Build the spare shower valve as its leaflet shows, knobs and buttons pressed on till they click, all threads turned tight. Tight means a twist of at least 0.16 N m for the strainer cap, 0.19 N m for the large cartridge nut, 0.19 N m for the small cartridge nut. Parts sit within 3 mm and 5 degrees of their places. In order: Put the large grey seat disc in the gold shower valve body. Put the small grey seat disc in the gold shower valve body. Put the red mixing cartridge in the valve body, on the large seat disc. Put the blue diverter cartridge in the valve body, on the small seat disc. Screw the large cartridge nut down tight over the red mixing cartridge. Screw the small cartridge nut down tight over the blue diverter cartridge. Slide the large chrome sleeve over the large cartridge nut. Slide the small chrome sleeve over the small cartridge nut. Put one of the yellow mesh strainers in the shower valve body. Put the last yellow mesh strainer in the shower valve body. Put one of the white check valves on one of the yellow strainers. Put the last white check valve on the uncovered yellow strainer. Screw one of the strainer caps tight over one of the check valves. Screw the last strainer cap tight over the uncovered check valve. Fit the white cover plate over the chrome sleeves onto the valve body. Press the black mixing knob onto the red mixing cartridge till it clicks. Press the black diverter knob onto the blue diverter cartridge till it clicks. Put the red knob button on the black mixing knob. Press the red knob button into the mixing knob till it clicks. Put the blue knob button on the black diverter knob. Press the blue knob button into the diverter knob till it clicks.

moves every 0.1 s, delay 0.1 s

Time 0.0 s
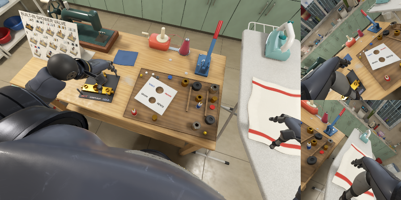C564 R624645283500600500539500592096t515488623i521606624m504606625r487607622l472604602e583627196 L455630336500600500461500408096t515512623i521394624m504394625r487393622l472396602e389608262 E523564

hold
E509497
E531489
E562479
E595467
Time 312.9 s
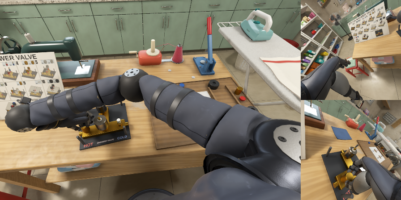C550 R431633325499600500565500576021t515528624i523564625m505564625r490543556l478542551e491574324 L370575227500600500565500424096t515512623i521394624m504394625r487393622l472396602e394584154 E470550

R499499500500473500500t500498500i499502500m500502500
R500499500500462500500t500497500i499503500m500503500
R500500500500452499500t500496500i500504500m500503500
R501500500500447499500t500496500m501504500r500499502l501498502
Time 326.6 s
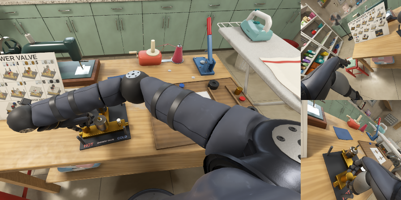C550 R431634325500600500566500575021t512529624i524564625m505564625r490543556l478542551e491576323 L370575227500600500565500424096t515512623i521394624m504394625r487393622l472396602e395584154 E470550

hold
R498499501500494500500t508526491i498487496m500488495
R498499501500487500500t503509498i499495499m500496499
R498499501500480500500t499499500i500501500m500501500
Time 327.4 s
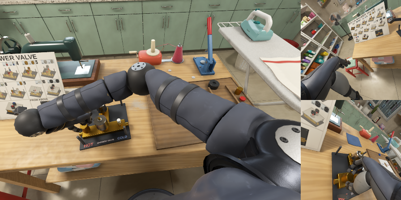C550 R430634325500600500529500596027t512526624i524567625m505568625r490543556l478542551e497572329 L370575227500600500565500424096t515512623i521394624m504394625r487393622l472396602e395584154 E470550

R501500500500446500500t502498500m501502500r500497504l500498505
R501500500500446500500r500500505l500499504
R500500500500446500500r500499503l500499502
R500500500500446500500r500500502l500500502e540488517
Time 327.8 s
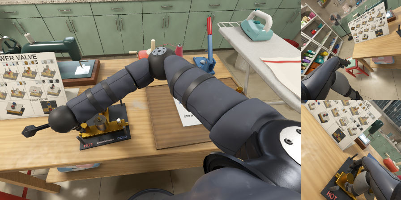C550 R430634325500600500461500592033t514522624i524570625m506571625r490541559l478540554e512566340 L370575227500600500565500424096t515512623i521394624m504394625r487393622l472396602e395584154 E470550

R501499500499448501500r500500502
R501499501499454501500t501501500r500500502l501500502
R500500501499461500500r500500502l501500502e511483504
R500500501500465500500r500500502
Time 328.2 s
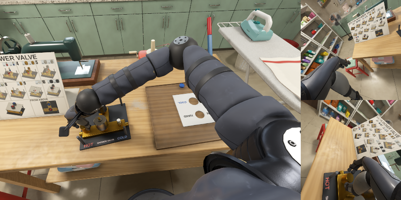C550 R430634324500600500407500537033t514522624i524570625m506571625r490541563l478540557e526562345 L370575227500600500565500424096t515512623i521394624m504394625r487393622l472396602e395584153 E470550

R500500502500469500500r500500502l500500502
R500500502499471500500
R499499502499472501500r500499501l500499501
R499500501500471501500e503533499
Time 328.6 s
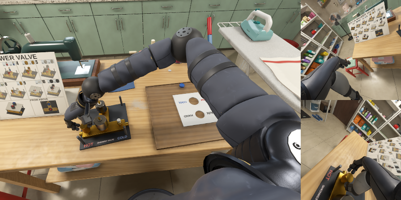C550 R431633324501600500402501481032t515523624i524570625m506571625r490541565l478540559e527557346 L370575227500600500565500424096t515512623i521394624m504394625r487393622l472396602e395584154 E470550

R500500500500466500500e497545495
R501500500500462500500e488542491
R500500500500457500500
R500501500500451500500
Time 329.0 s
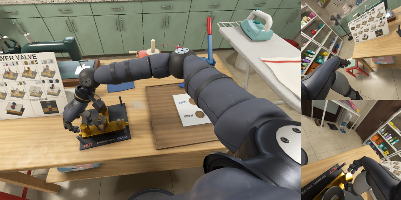C550 R430633324500600500422500437033t515523624i524570625m506571625r490540566l478539560e525573343 L370575227500600500565500424096t515512623i521394624m504394625r487393622l472396602e395584153 E470550

R500500500500447500500
R500500500500446500500
R500500500501446500500e441488467
R500500500502446499500
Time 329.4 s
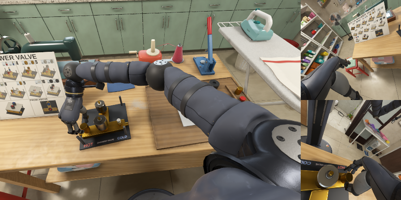C550 R431633324499600499487499401032t515523624i524570625m506571625r490540566l478539560e506576334 L370575227500600500565500424096t515512623i521394624m504394625r487393622l472396602e395584154 E470550

R500498501502456499500
R500498500501477499500
hold
hold
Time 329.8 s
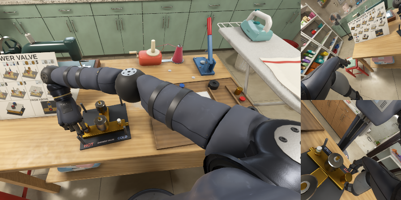C550 R431634324500600499546499411032t515523624i524570625m506571625r490540566l478539560e489573322 L370576227500600500565500424096t515512623i521394624m504394625r487393622l472396602e395584154 E470550

hold
hold
R499501500501502500500t500502500i500496500m500497500
R500502500500504500500t500504500i500495500m500495500
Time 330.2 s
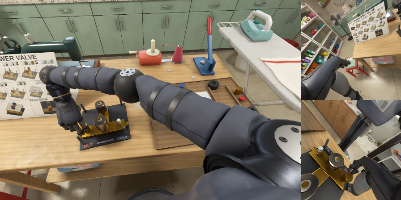C550 R431633324500600500546500411032t515523624i524570625m506571625r490540566l478539560e488572321 L370575227500600500565500424096t515512623i521394624m504394625r487393622l472396602e395584153 E470550

R501501501500504500500i500495500
R500500501500503500500t500501500i500494500m500495500
R500500500500504500500t500498500i500499500m500495500
R500500500500507500500t500505499i499496499m500497499
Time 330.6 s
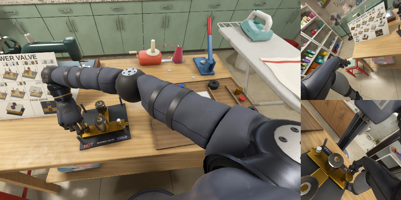C550 R431634325500600500541500409026t515525624i524566626m506566626r490540566l478539560e489573322 L370575227500600500565500424096t515512623i521394624m504394625r487393622l472396602e395584153 E470550

R500500501500515500500t502520495i498490497m500493497r500501498l501501498e516499515
R500500501500525500500t503531489i498484495m500488494r500500497
R501500501500538500500t503529490r500500497l501500497
R501501500500549501500t504530488i497483493m499486493r500500497l501500497
